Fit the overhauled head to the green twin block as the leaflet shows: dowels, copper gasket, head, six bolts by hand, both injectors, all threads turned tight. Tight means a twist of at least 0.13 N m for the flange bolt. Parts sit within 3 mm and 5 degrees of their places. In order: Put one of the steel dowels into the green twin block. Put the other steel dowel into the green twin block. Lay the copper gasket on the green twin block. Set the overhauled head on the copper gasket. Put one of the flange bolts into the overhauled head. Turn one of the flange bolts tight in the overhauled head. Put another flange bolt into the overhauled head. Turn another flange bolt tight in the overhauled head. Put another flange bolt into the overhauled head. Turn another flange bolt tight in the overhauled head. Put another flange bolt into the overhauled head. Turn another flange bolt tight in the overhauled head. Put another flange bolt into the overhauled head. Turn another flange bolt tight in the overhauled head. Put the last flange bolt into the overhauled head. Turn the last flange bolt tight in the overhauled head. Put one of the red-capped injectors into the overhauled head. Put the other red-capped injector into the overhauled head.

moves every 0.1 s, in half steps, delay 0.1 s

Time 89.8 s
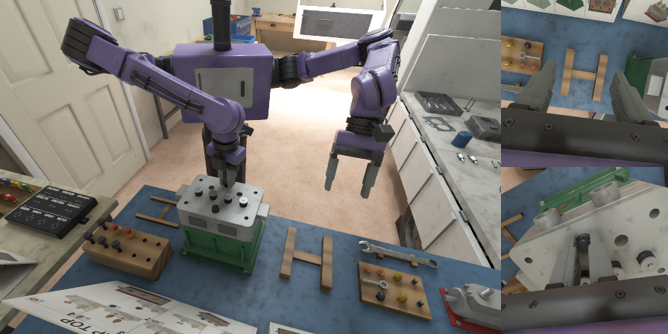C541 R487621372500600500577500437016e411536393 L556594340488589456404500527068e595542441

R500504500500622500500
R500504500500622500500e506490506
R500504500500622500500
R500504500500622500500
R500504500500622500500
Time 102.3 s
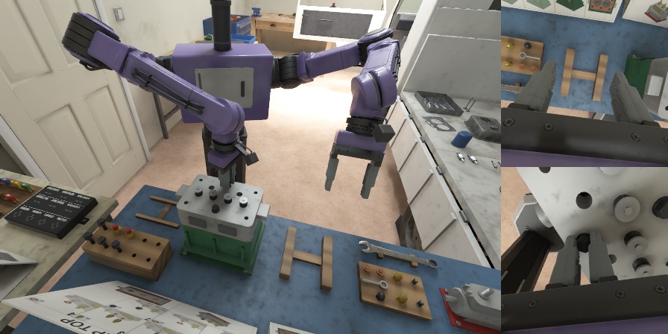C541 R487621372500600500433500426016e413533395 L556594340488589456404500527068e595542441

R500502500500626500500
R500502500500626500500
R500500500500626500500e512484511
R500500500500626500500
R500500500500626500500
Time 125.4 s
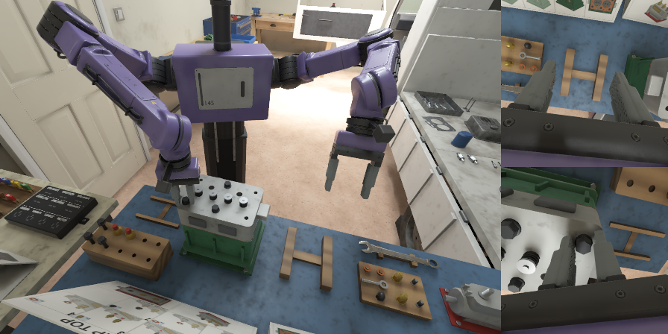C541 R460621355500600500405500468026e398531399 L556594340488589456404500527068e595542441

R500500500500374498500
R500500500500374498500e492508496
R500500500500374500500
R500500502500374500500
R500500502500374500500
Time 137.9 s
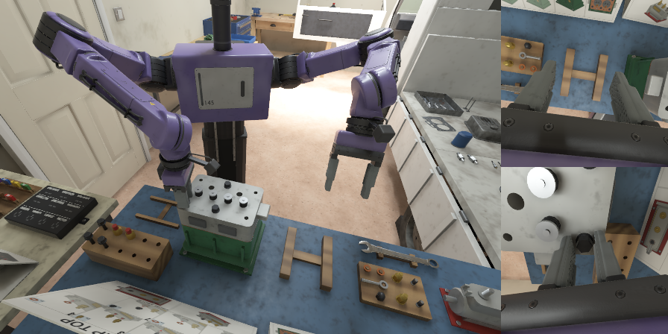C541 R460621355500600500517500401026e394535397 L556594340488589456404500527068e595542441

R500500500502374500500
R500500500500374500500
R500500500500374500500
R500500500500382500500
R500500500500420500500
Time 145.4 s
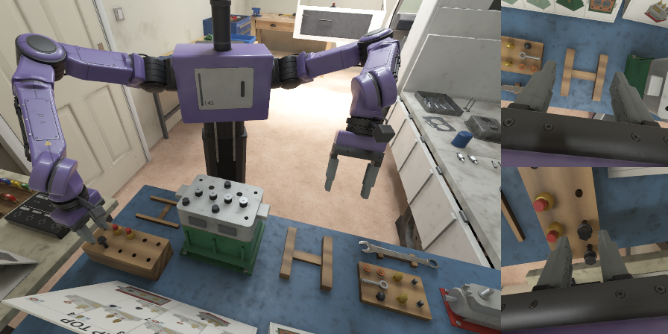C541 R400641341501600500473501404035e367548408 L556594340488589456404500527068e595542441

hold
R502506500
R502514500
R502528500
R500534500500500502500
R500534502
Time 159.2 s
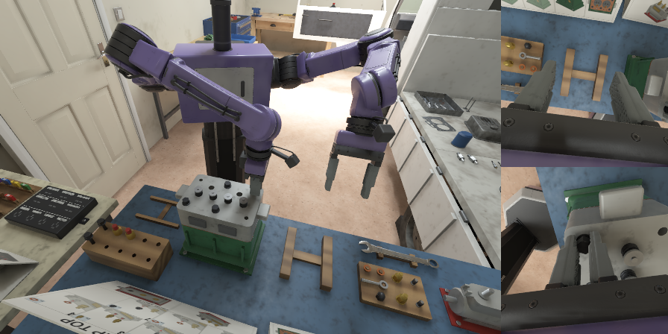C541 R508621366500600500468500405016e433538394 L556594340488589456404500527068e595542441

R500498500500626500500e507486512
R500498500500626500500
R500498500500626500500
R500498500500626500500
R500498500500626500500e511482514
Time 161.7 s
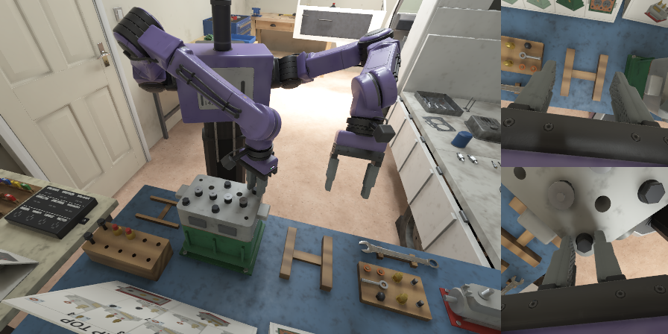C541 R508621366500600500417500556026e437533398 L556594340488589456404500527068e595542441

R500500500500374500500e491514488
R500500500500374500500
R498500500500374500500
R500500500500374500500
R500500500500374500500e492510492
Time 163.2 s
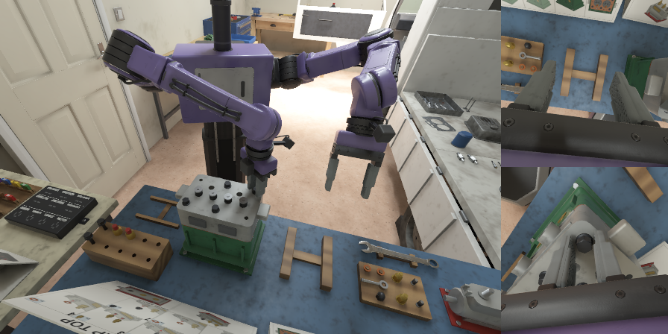C541 R508621366500600499576500435026e431541392 L556594340488589456404500527068e595542441

R500502502500374500500
R500500500500382500500
R500500500500420500500
R500500500500462502500
R500500500500490500500
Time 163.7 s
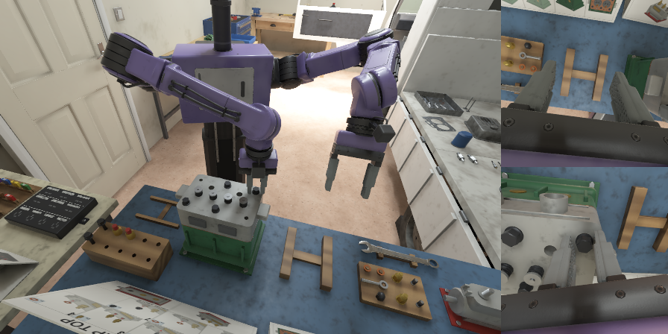C541 R508621366500600500600500505026e431542391 L556594340488589456404500527068e595542441

hold
hold
R498500502500546500474
R498502500500590500500
R500502500500620500500e508490506
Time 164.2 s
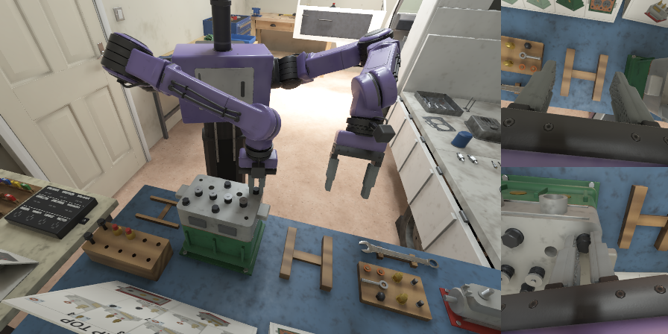C541 R507621366500600500600500490017e431542391 L556594340488589456404500527068e595542441

R500502500500626500500
R500500500500626500500
R500500500500626500500
R498500500500626500500
R498500500500626500500e506490506
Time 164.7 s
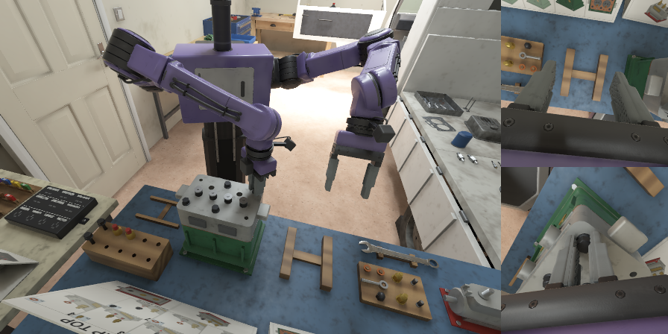C541 R508621366500600500537500407016e432540392 L556594340488589456404500527068e595542441

R498500500500626500500
R498500500500626500500
R500500500500626500500
R500500500500626500500e510488510
R500500500500626500500
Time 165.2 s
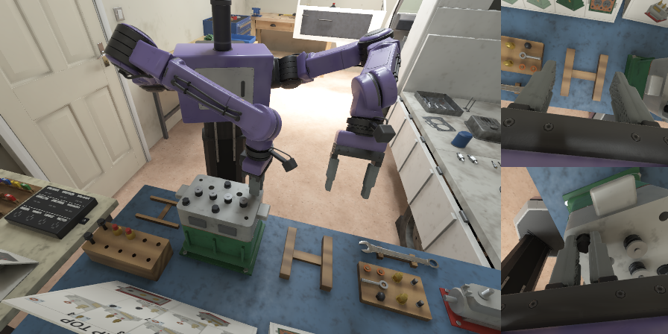C541 R508621366500600500449500414016e433538394 L556594340488589456404500527068e595542441

R500500500500626500500
R500500500500626500500
R500500500500626500500e509484512
R500500500500626500500
R500500500500626500500
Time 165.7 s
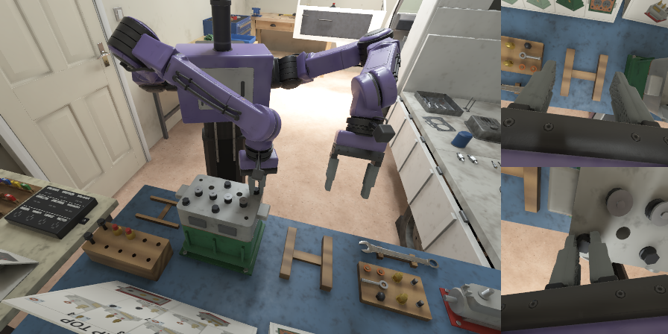C541 R508621366500600500400500507016e436535397 L556594340488589456404500527068e595542441

R500500500500626500500
R500500500500626500500e515482519
R500500500500626500500
R500500500500626500500
R500500500500626502500
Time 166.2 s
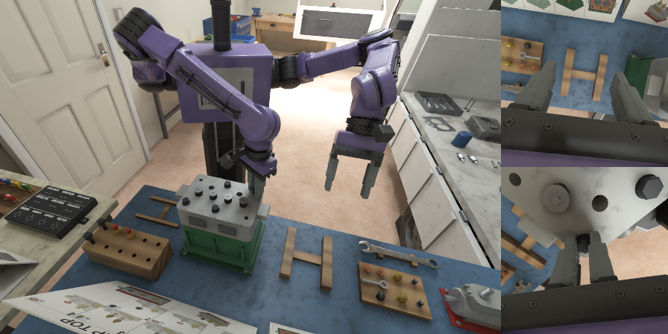C541 R508621366501600500452500588016e439531400 L556594340488589456404500527068e595542441

R500500500500626502500
R500500500500626502500e525484525
R500500500500620500500
R500500500500582500500
R500498500500532500510
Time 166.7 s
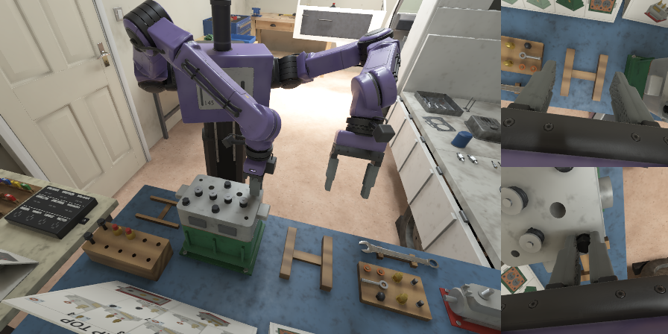C541 R508621366500600500542500591016e443528405 L556594340488589456404500527068e595542441

R500498500500464500500
R500500500500414500500
R498500500500384500500
R498500500500374500500e483514481
R498500500500374500500
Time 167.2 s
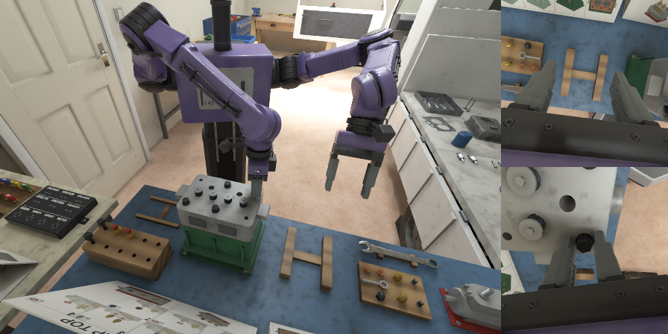C541 R507621366500600500483500599026e440530401 L556594340488589456404500527068e595542441

R500500500500374500500
R500500500500374500500
R500500500500374500500
R500500500500374500500e489512487
R500500500500374500500
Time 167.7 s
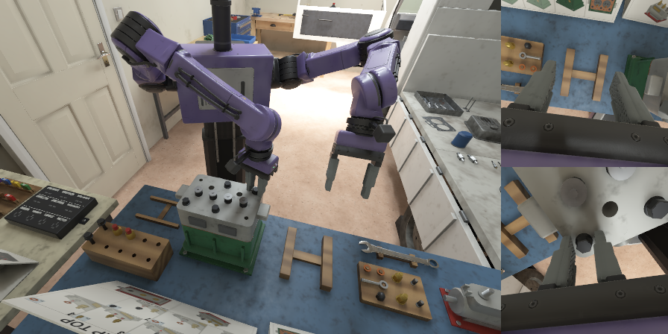C541 R507621366500600501412500547026e437533398 L556594340488589456404500527068e595542441

R500500502500374500500
R500500502500374500500
R500498500500374498500
R500500500500374500500e492510492
R500500500500374500500
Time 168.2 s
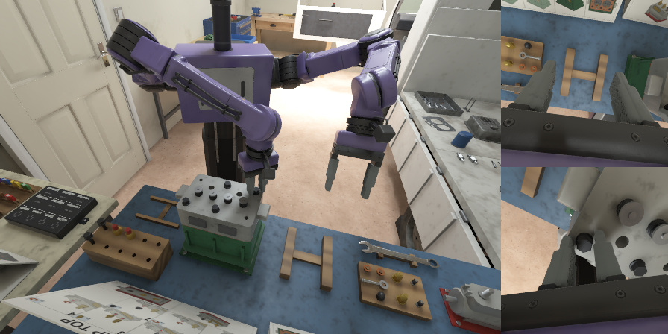C541 R507621366500600500419500442026e434537395 L556594340488589456404500527068e595542441

R500500500500374500500
R500500500500374500500
R500500500500374500500
R498500500500374500500e496506496
R500500500502374500500
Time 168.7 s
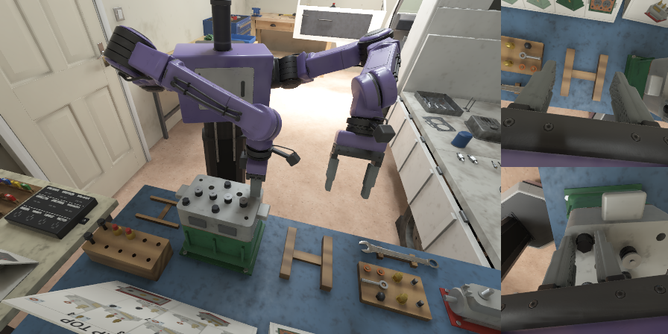C541 R508621366500600500495500400026e433539393 L556594340488589456404500527068e595542441

R500500500500374500500
R500500500500374500500
R500500500500374500500
R498500500500374500500
R500500500500374500500e498504498
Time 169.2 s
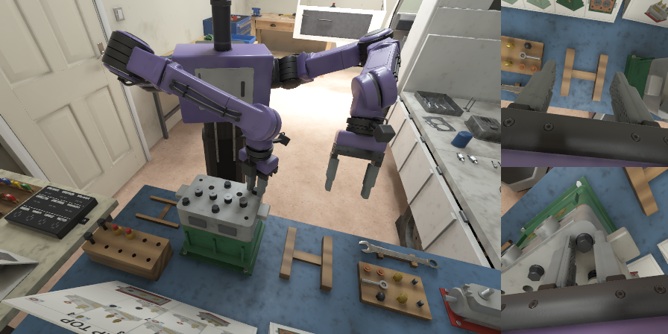C541 R507621366500600500582500443026e432541392 L556594340488589456404500527068e595542441

R500500500500382500500
R500500500500420500500
R500500502500462500500
hold
hold
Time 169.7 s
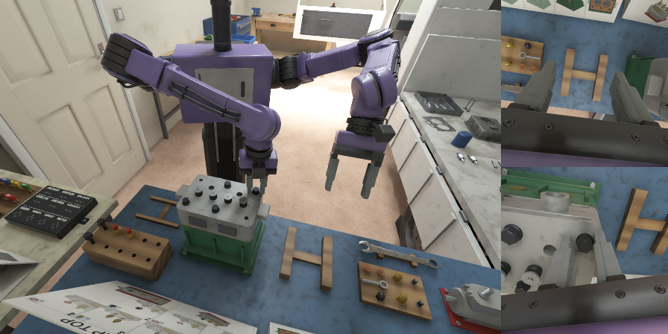C541 R507621366500600499600500505026e431542391 L556594340488589456404500527068e595542441

hold
R500500500500544500474
R500500500500586500500
R500502500500616500500
R500502500500622500500e508490506
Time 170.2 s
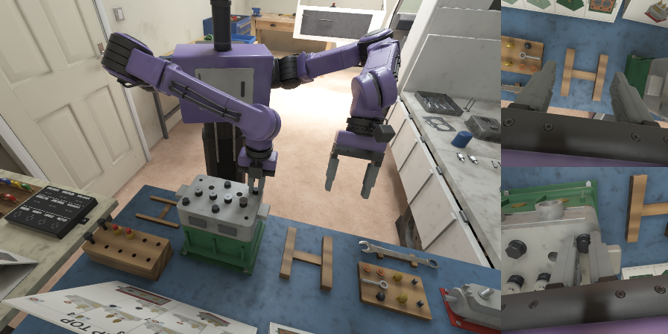C541 R508621366500600499596500472016e431542391 L556594340488589456404500527068e595542441

R498502500500622500500
R498500500500622500500
R498500500500622500500
R498500500500624500500
R498500500500624500500e508490506
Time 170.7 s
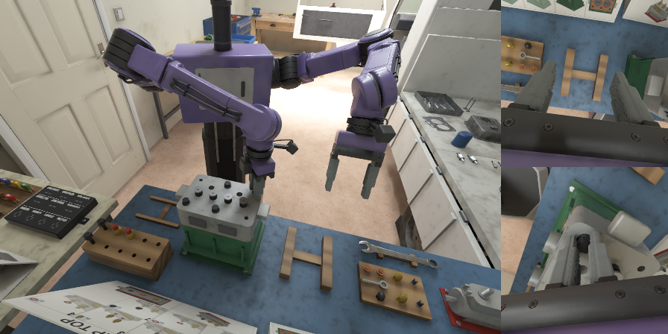C541 R508621366500600500531500405016e432540392 L556594340488589456404500527068e595542441

R498500500500622500500
R498500500500622500500
R498500500500622500500
R498500502500622500500e508488510
R498500502500622500500
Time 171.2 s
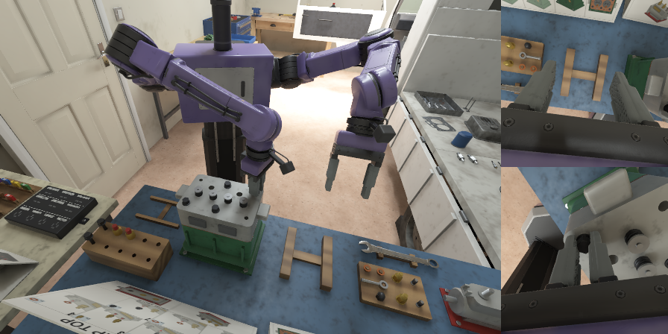C541 R508622366500600500438500421016e434538394 L556594340488589456404500527068e595542441

R498500502500622500500
R498500502500622500500
R498500502500622500500e511484513
R500500502500622500500
R500500502500622500500
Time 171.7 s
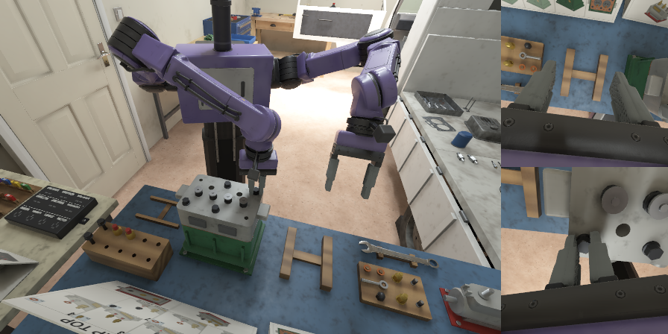C541 R508622366500600500401500516016e436535397 L556594340488589456404500527068e595542441

R500500502500616500500
R500500502500580500500
R500500500500540500500
hold
hold
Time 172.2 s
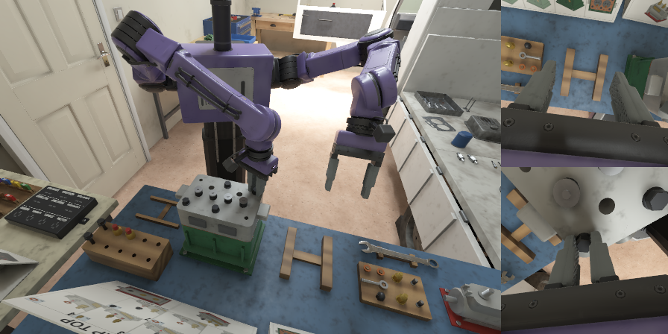C541 R508622366500600500424500565018e437533398 L556594340488589456404500527068e595542441

hold
R498500500500502500510
hold
hold
hold
R500494500500498500500
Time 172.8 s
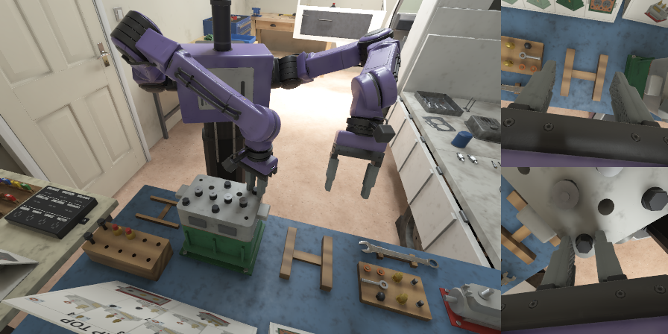C541 R507622366500600500424500565028e437533398 L556594340488589456404500527068e595542441

R500486500500492500500
R500468500500484500500
R500450500500474500500
R488442499500464500500
R466446497500458500500
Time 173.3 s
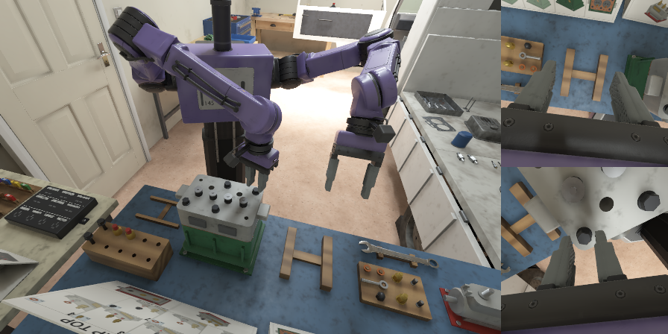C541 R507614366500600500415500553028e435530399 L556594340488589456404500527068e595542441

R438462495500458500500e442472508
R410482492500458500500e424474507
R392494491500458500503
R384500489500456502500
R382500489500456502500
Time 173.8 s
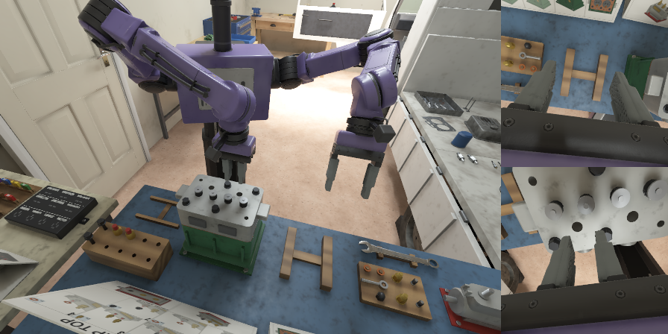C541 R487609364501600500402501522031e417525401 L556594340488589456404500527068e595542441

R384502489502456502500
R384500491502456502500
R384500491502458502500
R382500489500458500500e411502530
R382502489500458500500
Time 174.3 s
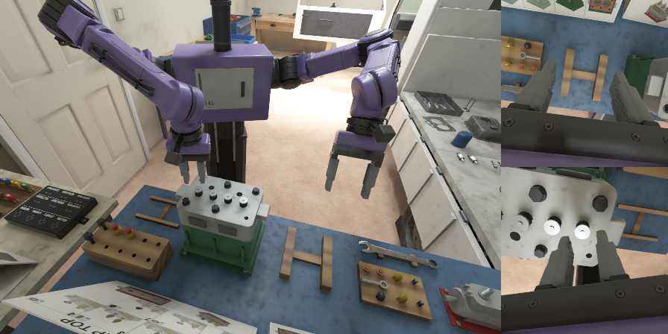C541 R461609362501600500401501487031e394525405 L556594340488589456404500527068e595542441

R382500489500456502500
R384500489500456502500
R384500489500456502503
R384502489500458502500
R382502491500458502500
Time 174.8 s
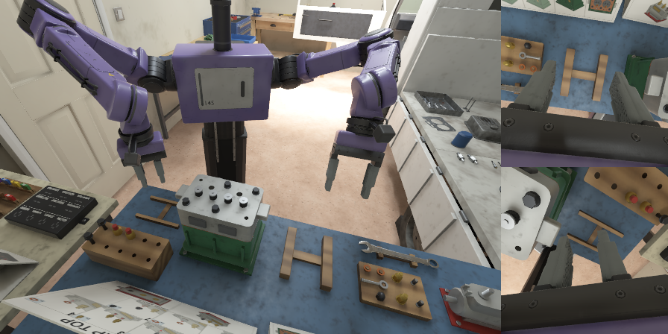C541 R434609360501600500411501454034e375529415 L556594340488589456404500527068e595542441

R384502489502458502500
R388510489502456502500
R396522490500456502500
R406540492500456502500
R418556493500458502500
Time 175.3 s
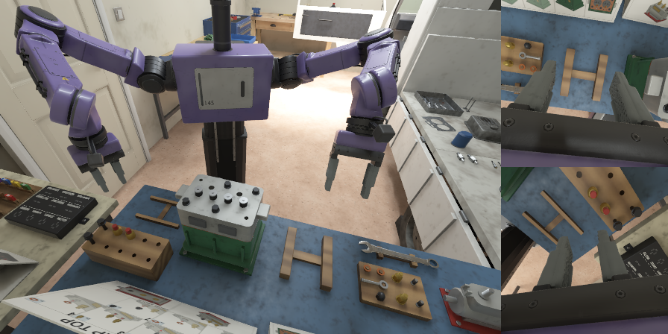C541 R410612358501600500433501426034e362537424 L556594340488589456404500527068e595542441

R430576493500458502500e480530505
R440590493500458502500e484532495
R448598494500458502500
R454598496500460502500
R460582496498466502500
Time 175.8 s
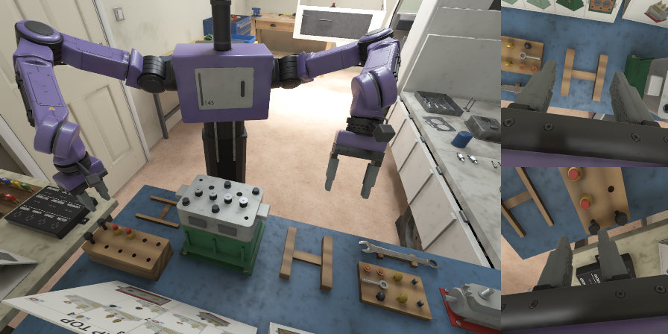C541 R397630356500600501458501409034e358543424 L556594340488589456404500527068e595542441

R472560499498476500500
R482534497498486500500
hold
hold
hold
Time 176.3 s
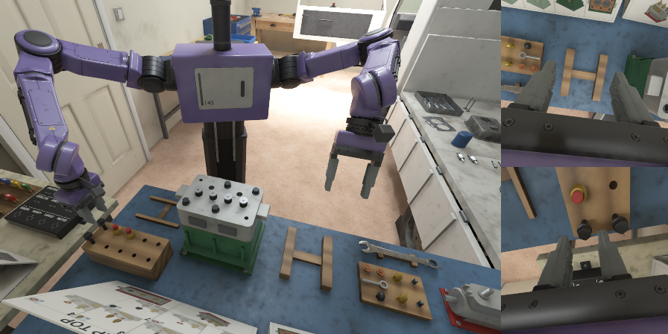C541 R392641356500600500472500404034e357549422 L556594340488589456404500527068e595542441

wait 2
R500506502500498500500
R502514500
R502528500
R500536500
R500534500
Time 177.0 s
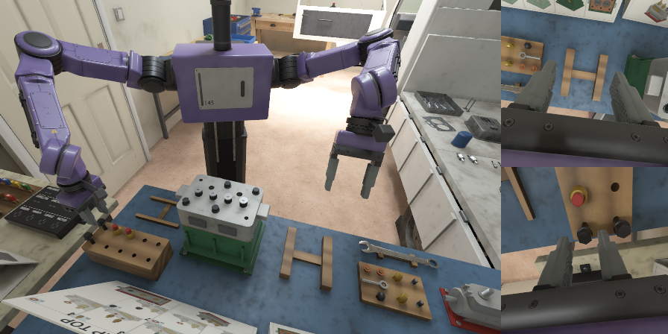C541 R392645356500600500473500404034e357550421 L556594340488589456404500527068e595542441

R500526500
R500512500500498500500
hold
hold
R500500500500500500466
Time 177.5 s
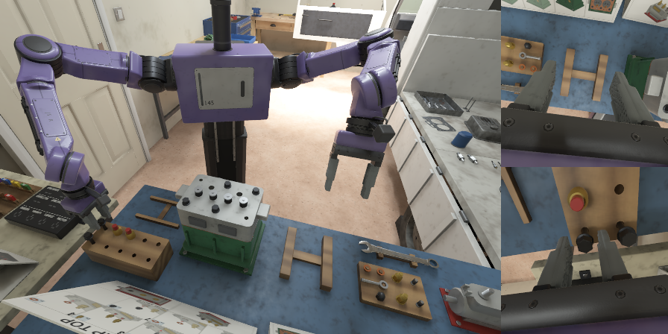C541 R392648356500600500474500403034e358551419 L556594340488589456404500527068e595542441

hold
hold
hold
hold
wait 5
R500486500500498500500
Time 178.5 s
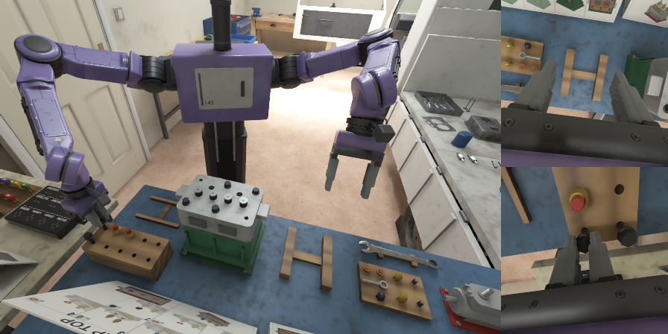C541 R392648356500600501474500403016e358551419 L556594340488589456404500527068e595542441

R500470500500494500500
R502442500500486500500
R502420502500480500500
R500400502500474500500
R500390502500472500500
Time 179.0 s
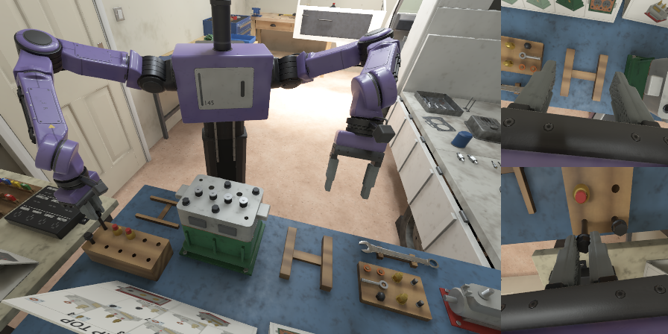C541 R392635356500600500485500401016e356547425 L556594340488589456404500527068e595542441

R504386500502470500500
R508384498502472502500
R516382499502472502500
R522378497500470500500
R530380497500468500500
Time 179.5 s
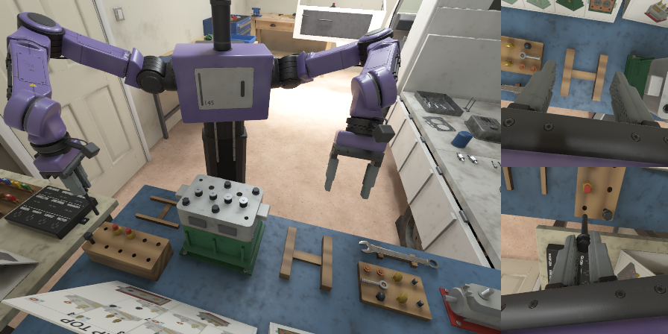C541 R395608355500600500508500400016e359537430 L556594340488589456404500527068e595542441

R542386496500468500500
R566406493500468500500
R591432490502466500500
R611462489502466500500
R619484487500468500500e564468453
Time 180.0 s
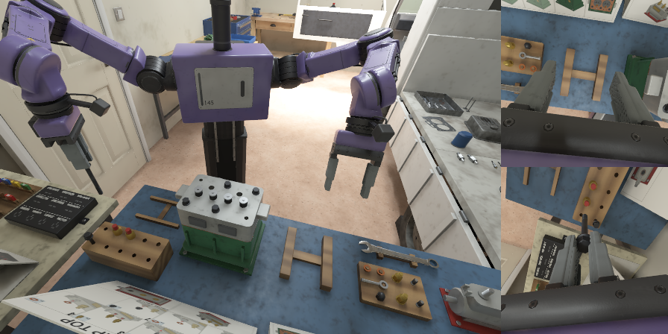C541 R411589354499600501534501406016e369527426 L556594340488589456404500527068e595542441

R623498485498470500500
R623502485498472498500
R623502487500472498500
R623500487500472498500
R623500485500472498500
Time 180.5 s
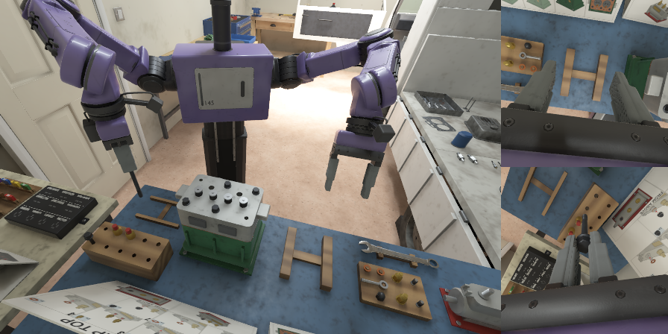C541 R439588350499600501555501416016e386522414 L556594340488589456404500527068e595542441

R625502485498472498500
R625502485498472498500e590500458
R623502487498470498500e594504462
R623500487498470498500
R623502485498472498500
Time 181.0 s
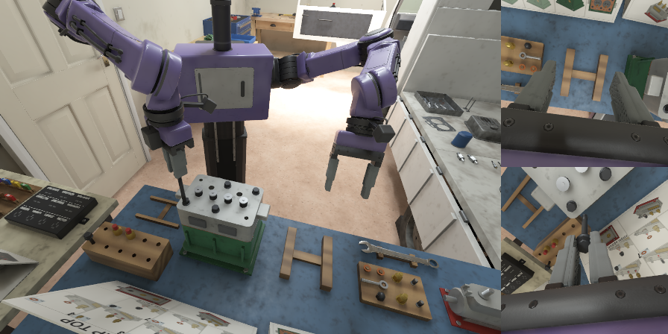C541 R467589347499600501573501431016e407523404 L556594340488589456404500527068e595542441

R623502485498472500500
R621502485500472500500
R615500485500472500500
R603500486498476498500
R579500489498482498500
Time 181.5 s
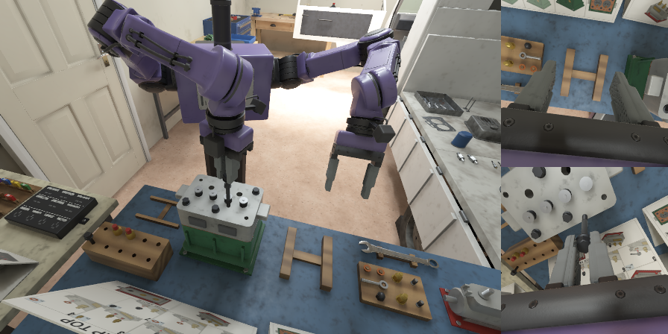C541 R494589344499600501586501449016e431531398 L556594340488589456404500527068e595542441

R550500492498488498500
R524500495
hold
hold
hold
